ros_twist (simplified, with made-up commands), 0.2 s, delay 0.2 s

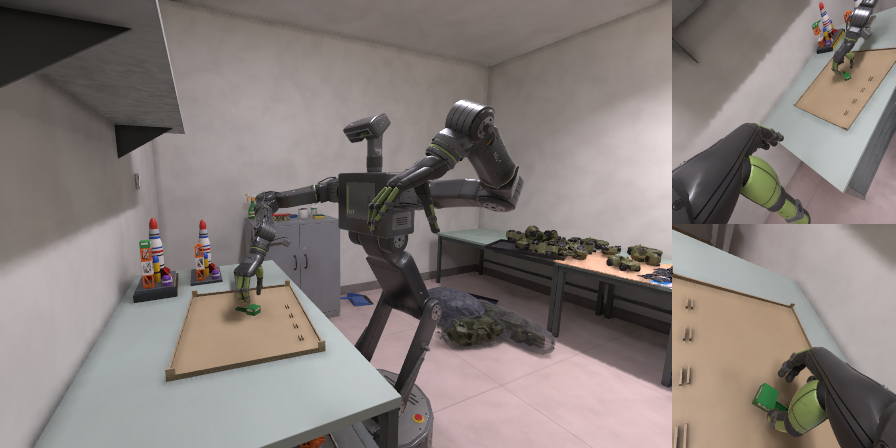R 525 -67 70, 0 1 -100, 89 46 0, 48, tips 15 15 124, 24 78 125, 7 78 125, -10 40 66, -22 39 59. L 442 501 364, 1 -1 -100, -76 65 -1, 96, tips 15 12 123, 21 -106 124, 4 -106 125, -13 -107 122, -28 -104 102. Base. Camera 910 880 459, -61 -78 -15, -79 62 0

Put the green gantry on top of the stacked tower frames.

right_twist: {linear: {x: 0.000, y: 0.000, z: -0.075}, angular: {x: 0.00, y: 0.00, z: 0.00}}
right_gripper: {position: 0.048}
right_thumb: {thumb_x: 0.000, thumb_y: 0.000, thumb_z: 0.000}
right_index: {index_x: 0.000, index_y: 0.000, index_z: 0.000}
right_middle: {middle_x: 0.000, middle_y: 0.000, middle_z: 0.000}
right_ring: {ring_x: 0.000, ring_y: 0.000, ring_z: 0.000}
right_little: {little_x: 0.000, little_y: 0.000, little_z: 0.000}
left_twist: {linear: {x: 0.000, y: 0.000, z: 0.000}, angular: {x: 0.00, y: 0.00, z: 0.00}}
left_gripper: {position: 0.096}
left_thumb: {thumb_x: 0.000, thumb_y: 0.000, thumb_z: 0.000}
left_index: {index_x: 0.000, index_y: 0.000, index_z: 0.000}
left_middle: {middle_x: 0.000, middle_y: 0.000, middle_z: 0.000}
left_ring: {ring_x: 0.000, ring_y: 0.000, ring_z: 0.000}
left_little: {little_x: 0.000, little_y: 0.000, little_z: 0.000}
cmd_vel: {linear: {x: 0.000, y: 0.000}, angular: {z: 0.00}}
